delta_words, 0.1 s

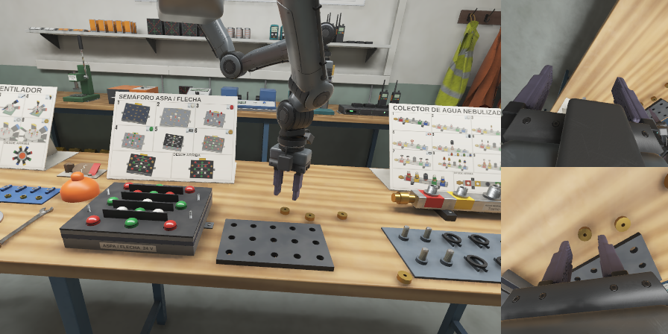R 110 332 643, 0 100 0, 88 0 -47, 41. L 255 128 1056, 0 100 0, 31 0 -95, 94. Base. Camera 399, 2 38 93, 100 -4 0

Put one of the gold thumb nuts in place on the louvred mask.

R left 1 down 2 tipaway 0 L right 0 B500500500
